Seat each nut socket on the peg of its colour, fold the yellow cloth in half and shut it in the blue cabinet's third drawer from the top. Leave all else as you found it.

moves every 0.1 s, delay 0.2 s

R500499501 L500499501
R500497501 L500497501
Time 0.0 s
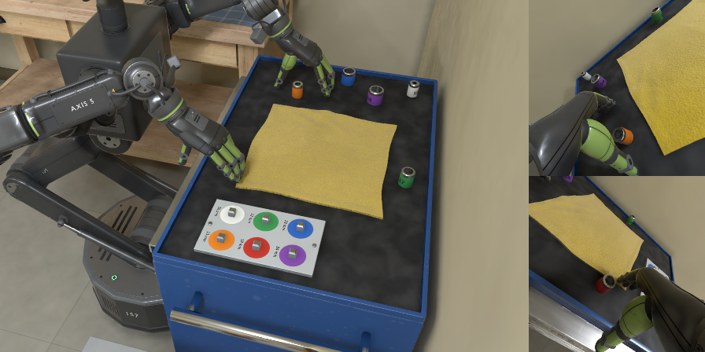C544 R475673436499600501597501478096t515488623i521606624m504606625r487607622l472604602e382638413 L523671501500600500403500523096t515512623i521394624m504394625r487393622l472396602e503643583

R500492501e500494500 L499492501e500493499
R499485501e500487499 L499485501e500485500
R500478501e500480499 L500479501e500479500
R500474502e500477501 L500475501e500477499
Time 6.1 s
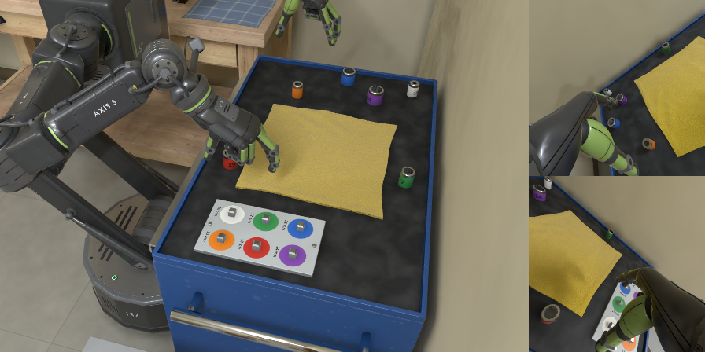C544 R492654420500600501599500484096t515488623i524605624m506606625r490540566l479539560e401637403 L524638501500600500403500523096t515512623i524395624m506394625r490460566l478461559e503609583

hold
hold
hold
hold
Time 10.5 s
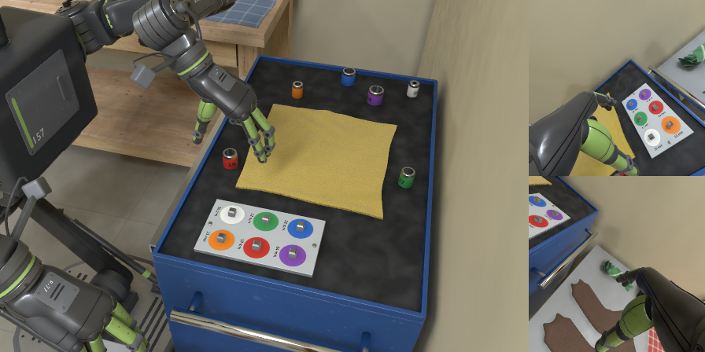C544 R448654333500600500597500474096t515488623i524605624m506606625r490540566l479539560e357636324 L487638410500600500406500533096t515512623i524395624m506394625r490460566l478461559e475608493

L524505529500497500500t500486501i500512500m500512500
L530506536500497500500t500489500i500511500m500512500
L533508539500496500500t500488500i500505500m500512500
L534508540500496500500t500494500i500505500m500505500e502508534
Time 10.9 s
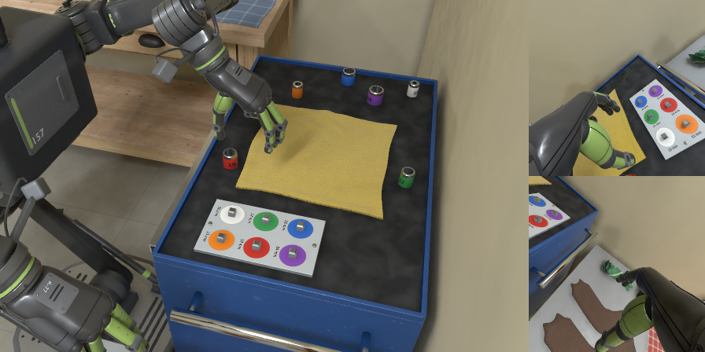C544 R448654333500600500597500474096t515488623i524605624m506606625r490540566l479539560e357636324 L498640423500600500404500529064t515494624i524415625m506413625r490460566l478461559e477612503

L535507540500496500500t500495500i500504500m500505500
L534507540500496500500t500497500i500503500m500502500
L534508540500496500500t500488499i499506500m500507499r500499498l501499498
L535508540500496500500t500497500i500502500m500502500r500499500l501500500
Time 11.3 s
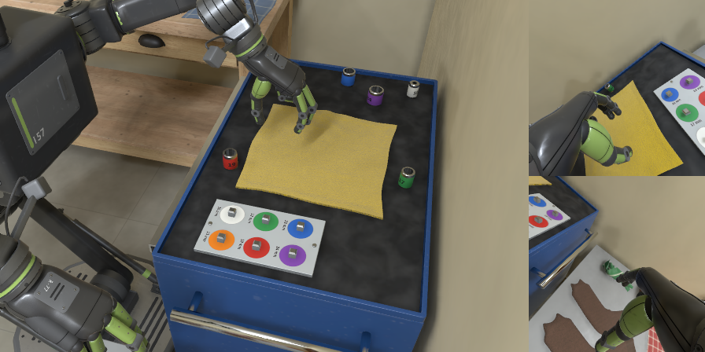C544 R448653333500600500597500474096t515488623i524605624m506606625r490540566l479539560e356636325 L512644437500600500403500524054t515487624i524419625m506418625r490460566l478461559e478616517

L535508540500496499500t500502500i500499500r500500501
L534508540500496499500m500498500
L534507540500496500500e496506519
L535508540500496500500e496505516
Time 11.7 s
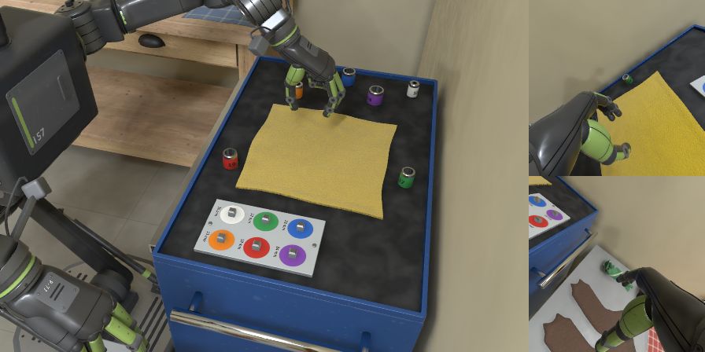C544 R448654333500600500597500474096t515488623i524605624m506606625r490540566l479539560e356636325 L529648456500600500402500517051t515486624i524420625m506420625r490460566l479461559e477621528

L534508540500495499500e497506513
L534508540500495499500e497507511
L534507540500496499500e499506507
L534508540500496500500e499506505
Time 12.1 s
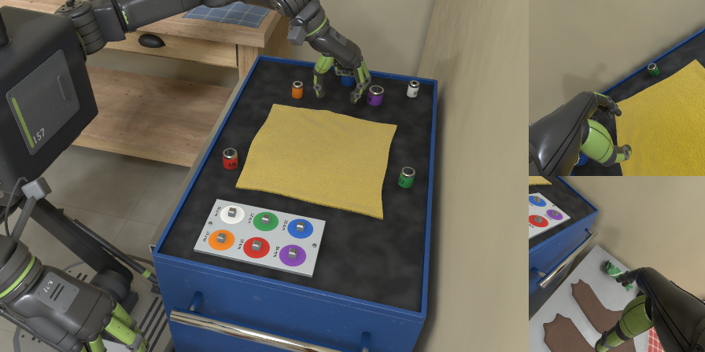C544 R448654333500600500597500474096t515488623i524605624m506606625r490540566l479539560e356637325 L544651472500600500401500511052t515486624i524420625m506420625r490460566l479461559e475623534

L534508540500496500500e500505502
L534508539500496499500e501503498
L532510537500496499500
L528512533500496499500
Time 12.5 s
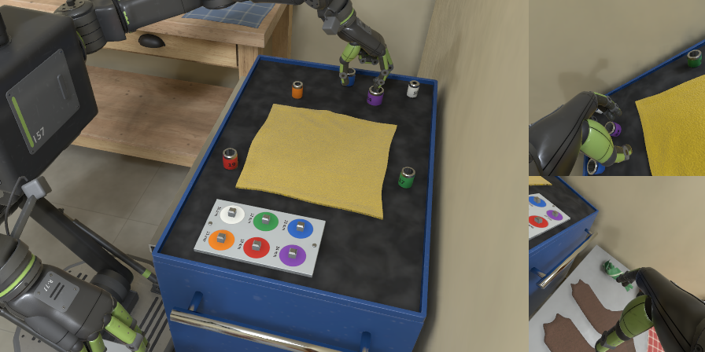C544 R448654333500600500597500474096t515488623i524605624m506606625r490540566l479539560e356636325 L560656489500600500400500505052t515486624i524420625m506420625r490460566l479461559e475625535

L518516521
L508519510
L501512503
L499503501
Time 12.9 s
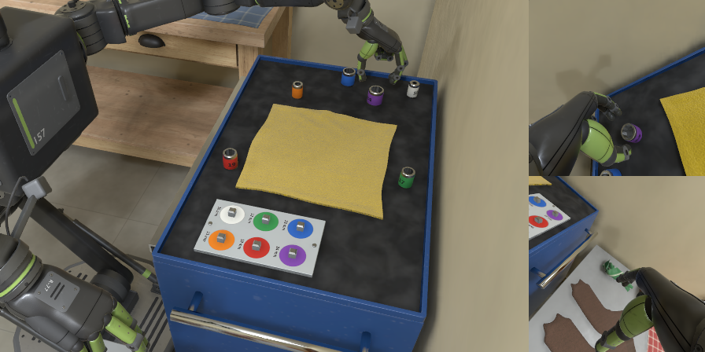C544 R448653333500600500597500474096t515488623i524605624m506606625r490540566l479539560e356637325 L567662496500600500400500502052t515486624i524420625m506420625r490460566l479461559e476629533

hold
hold
hold
hold
hold
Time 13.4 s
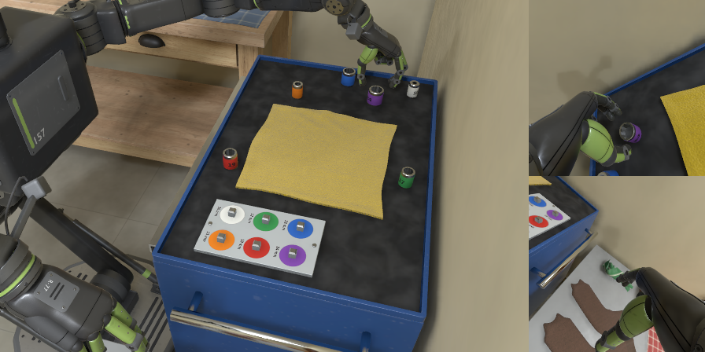C544 R448653333500600500597500474096t515488623i524605624m506606625r490540566l479539560e356637325 L567663496500600500400500502052t515486624i524420625m506420625r490460566l479461559e476629534

L498498501
hold
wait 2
L499506499
L499513498t500494500i500505500m500505500
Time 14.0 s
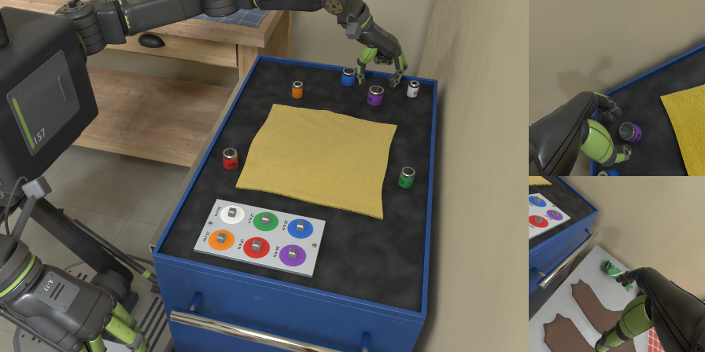C544 R448653333500600500597500474096t515488623i524605624m506606625r490540566l479539560e356637325 L566663496500600500400500502052t515486624i524420625m506420625r490460566l479461559e476629534

L499517499
L499515500t500495500i500505500m500504500
L499509501t500496500i500505500m500504500
Lt500496500i500505500m501504500
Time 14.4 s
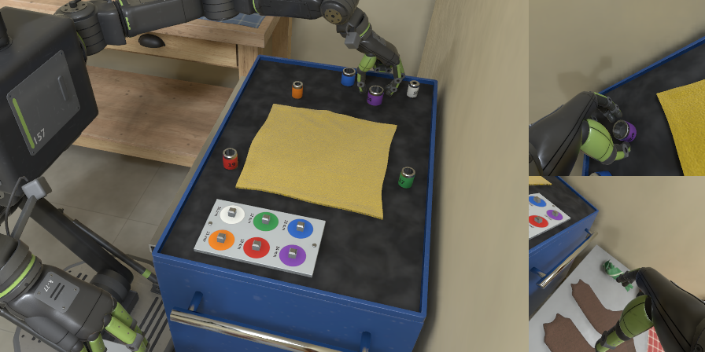C544 R448654333500600500597500474096t515488623i524605624m506606625r490540566l479539560e356637325 L566669495500600500400500502042t515481624i524425626m506424625r490460566l479461559e476632535

Lt500496500i500505500m501504500
Lt500496500i500506500m500504500
Lt500496500i500506500m500504500
Lt500499500i500501500m500504500
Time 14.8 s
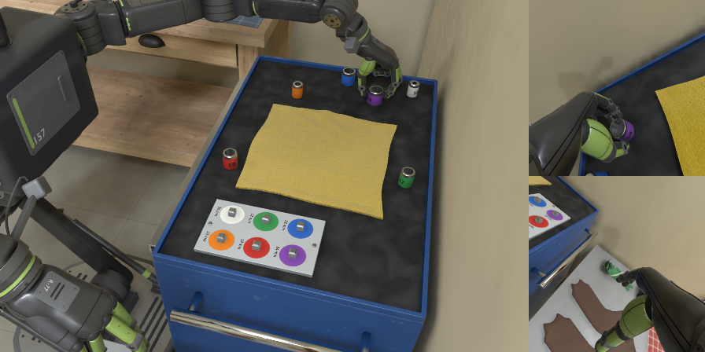C544 R448653333500600500597500474096t515488623i524605624m506606625r490540566l479539560e356637325 L566670495500600500400500502032t515477624i524431626m507429625r490460566l479461559e476633535

Lt500501500m500504501
Lm500504500
Lt500494499i499505499m500501499
Lt501487497i499507498m500502498r500500497l500500498
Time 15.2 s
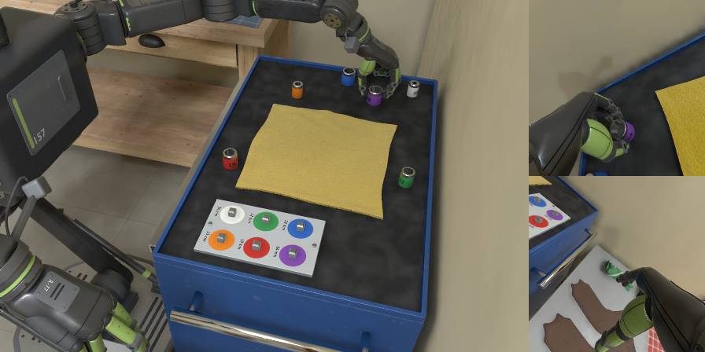C544 R448653333500600500597500474096t515488623i524605624m506606625r490540566l479539560e356637325 L566670495500600500400500502030t515478625i524432626m506434626r490460566l479461559e476633535

L499498500t501488498
L499495500t501488498i499507499m500503499r500500497l501500497
L499485500t502487497i499508498m500504499r500500497
L498474500t502486497i499509498m500505499r500500497l501500497
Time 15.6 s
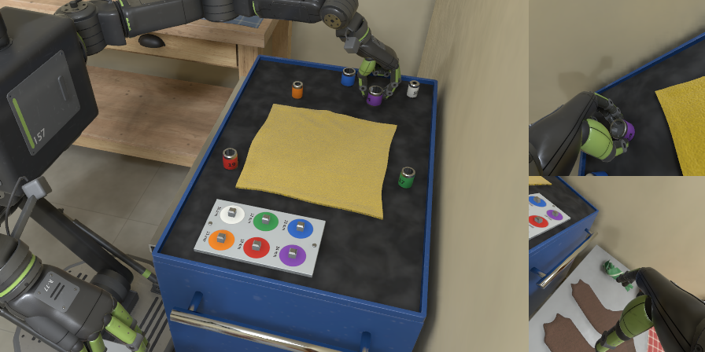C544 R448653333500600500597500474096t515488623i524605624m506606625r490540566l479539560e356637325 L566670495500600500400500502026t515475624i524432626m506434625r490460563l479461557e476632535

L497463497t502485496i499511497m499506498r500500497
L494458490500502500500t502483496i499512497m499507498r500500497l500500498
L487469474500505500500t503481495r500500497l500500498e501484491
L480486460500507500500t503480494i498513496m500507497l500499498e501490493
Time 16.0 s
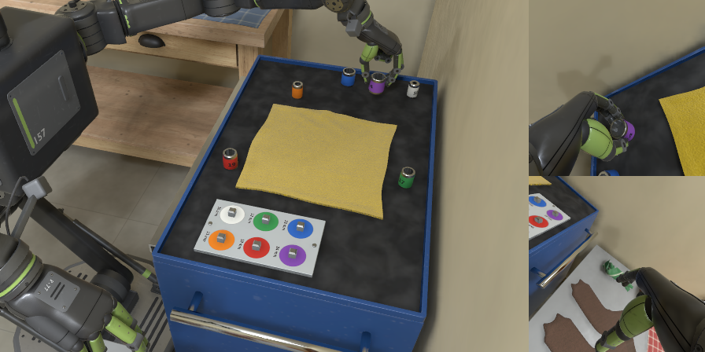C544 R448653333500600500597500474096t515488623i524605624m506606625r490540566l479539560e356637325 L565656493500600500400500503025t514474624i524433626m506435625r491460560l479461554e476627532

L477496453500508500500r499499498
L477498451500508500500l500499499
L477498451500509500500r500499499l500499499
L477499452500509501500
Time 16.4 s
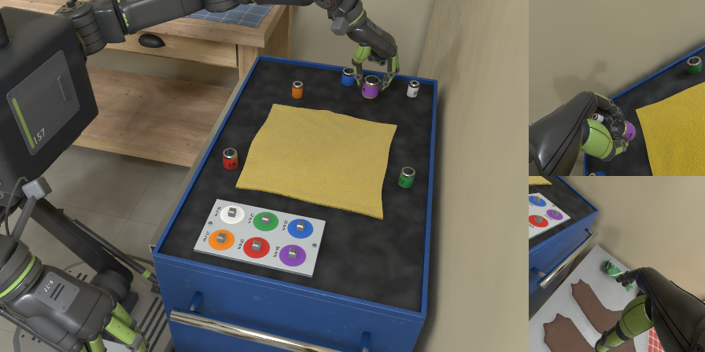C544 R448654333500600500597500474096t515488623i524605624m506606625r490540566l479539560e356637325 L555653472501600500401501516024t514474624i525433626m506435624r490460557l479460552e477624529

L477499452499509501500r500498499l500499499
L476499452499508500500e505496478
L476499453500508500500e503495478
L477498453500509500500e503497475
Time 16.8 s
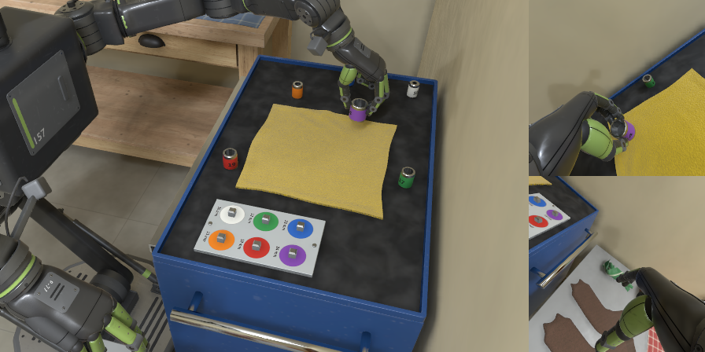C544 R448653333500600500597500474096t515488623i524605624m506606625r490540566l479539560e356637325 L547653453500600500404500527024t514474624i525433626m506435624r490458556l478459551e479624521

L477499453499509500500e503499473
L477499452499508500500e502497469
L477498453500508500500
L477498453500509500500
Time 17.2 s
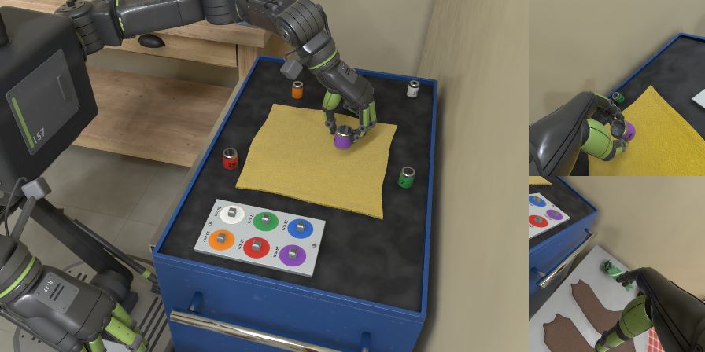C544 R448654333500600500597500474096t515488623i524605624m506606625r490540566l479539560e356636325 L535653430500600500409500540024t514474624i525433626m506435624r490458556l478459551e480623510

L477498453499509500500
L477499452499508500500
L477498453499508500500
L477499453500509500500t504480494i497514496e490496462
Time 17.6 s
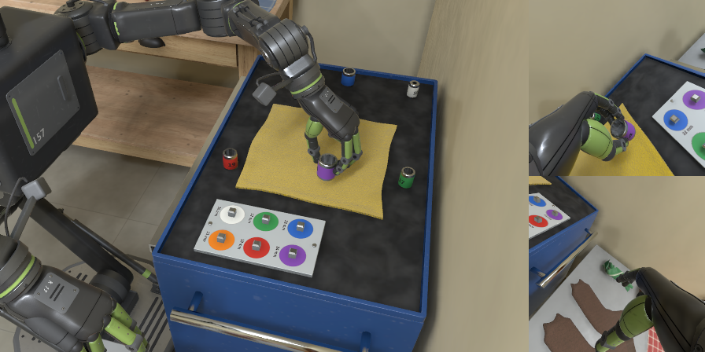C544 R448654333500600500597500474096t515488623i524605624m506606625r490540566l479539560e356637325 L527653412500600500414500550024t514474624i525433626m506435624r490458556l478459551e479622495

L477498453500509499500
L478499455499508499500
L481506464499506500500e488499467
L487515475500504500500e490502478
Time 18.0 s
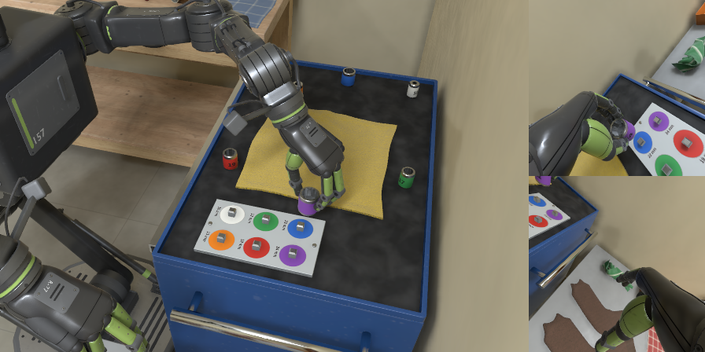C544 R448654333500600500597500474096t515488623i524605624m506606625r490540566l479539560e356637325 L517653391500600500421500561025t515474624i524433626m506435624r490458556l478459551e474621478

L493520488e496506490
L497522498499501500500
L499513502
hold
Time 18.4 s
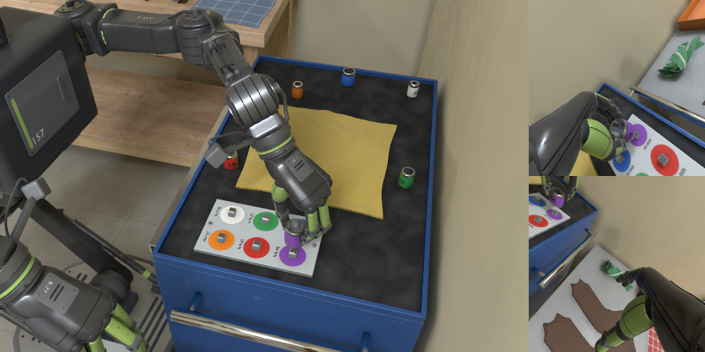C544 R448654333500600500597500474096t515488623i524605624m506606625r490540566l479539560e357637324 L514662384500600500423500564025t515474624i524433626m506435624r490458556l478459551e472623473

hold
hold
hold
hold
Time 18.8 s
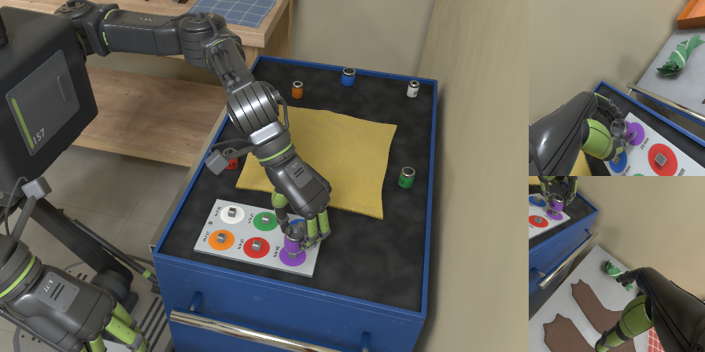C544 R448654333500600500597500474096t515488623i524605624m506606625r490540566l479539560e356636325 L513662384500600500423500564025t515474624i524433626m506435624r490458556l478459551e473624473

L500498503
hold
hold
hold
L497501502499493499500
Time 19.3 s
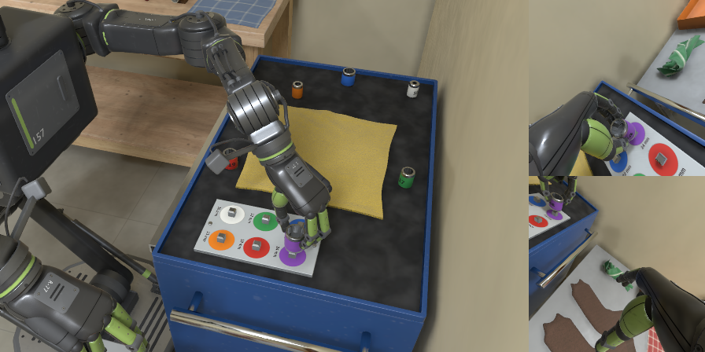C544 R448654333500600500597500474096t515488623i524605624m506606625r490540566l479539560e356636325 L514662384500600500423500564025t515474624i524433626m506435624r490458556l478459551e473624474

L496504502498488498500
L497507502498491499500
L498509501499496500500
L499510501500499500500
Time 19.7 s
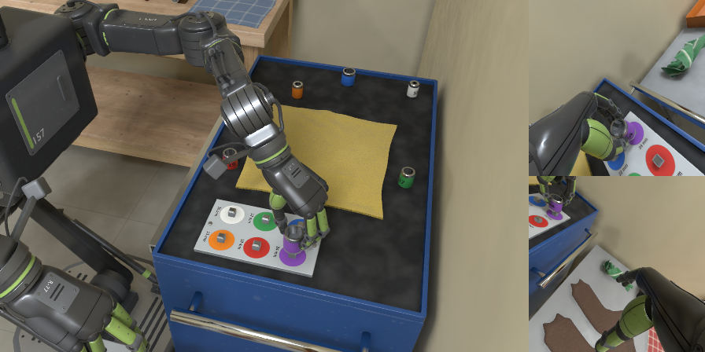C544 R448654333500600500597500474096t515488623i524605624m506606625r490540566l479539560e356636325 L513664384501600498417502556025t515474624i524433626m506435624r490458556l478459551e473624474

L499509501
hold
Lm501506498
hold
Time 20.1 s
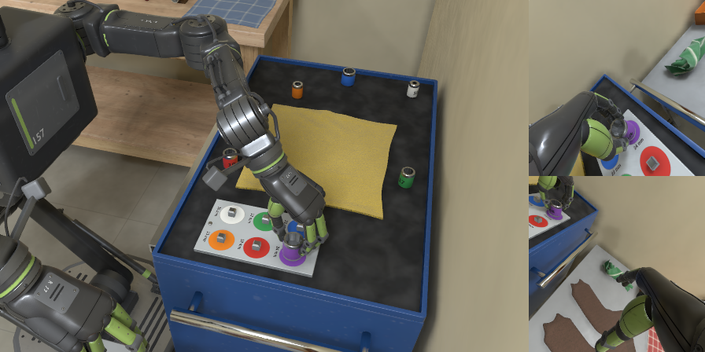C544 R448654333500600500597500474096t515488623i524605624m506606625r490540566l479539560e356637325 L513668384501600498416502554025t515474624i524433626m506435624r490458556l478459551e473626474

hold
Lt501485496i498512497m500505498
Lt500495499i499504499m500502499
L499497502t500501500i500499500m500499500
L499496502t500503500i500497500m500497500
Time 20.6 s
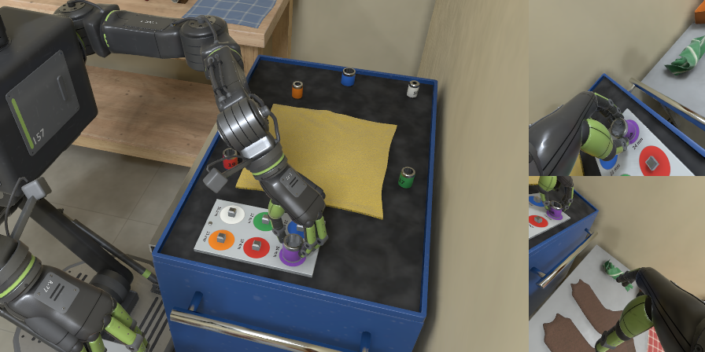C544 R448654333500600500597500474096t515488623i524605624m506606625r490540566l479539560e356636325 L513668384501600498416502554025t516474624i524432626m507435625r490458556l478459551e473626474

L499486502t500505500i500495500m500495500
L500475504t500501500i500499500m500497500r500501502l500501501
L502469513500498500500t500506500i500494499m500492500r500502503l501502502
L506472526500496500500r500501506l500502505e504483518
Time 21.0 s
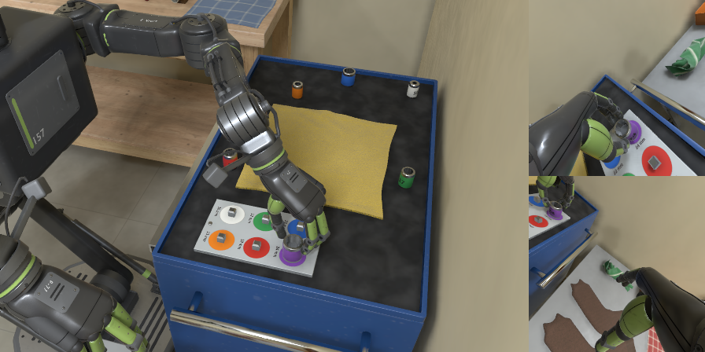C544 R448654333500600500597500474096t515488623i524605624m506606625r490540566l479539560e356636325 L513663384501600498416502554034t515478624i524428626m507430625r490458557l478459551e473624474

L511482540500495500500i499496500r500501505e509487533
L514493550500494501500r500500502
L516499554500493501500r500500502l501500502
L515500555500492501500r500500502
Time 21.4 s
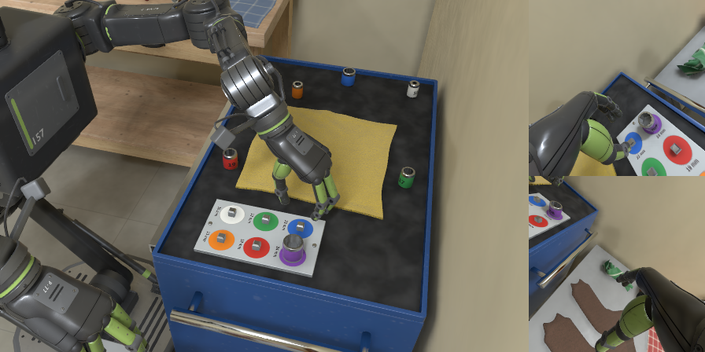C544 R448653333500600500597500474096t515488623i524605624m506606625r490540566l479539560e357636324 L518655399502600498412503548044t515483624i524423626m507424625r490460562l478461556e477619487

L514499554500492500500l500500502e505499542
L514498554501492500500r500500502l500500502e502498540
L515498554501492501500r500500502e500500538
L516499554501493501500l500500501e498502538
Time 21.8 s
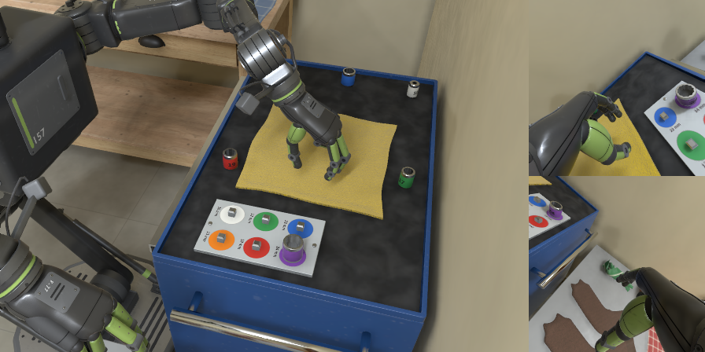C544 R448654333500600500597500474096t515488623i524605624m506606625r490540566l479539560e356636325 L525655425502600498407502536044t515483624i523423626m507424625r490460565l479461558e479619506

L516500555500493501500l500500501e496503539
L515499555500492500500
L514499554501492500500
L514499554501493501500
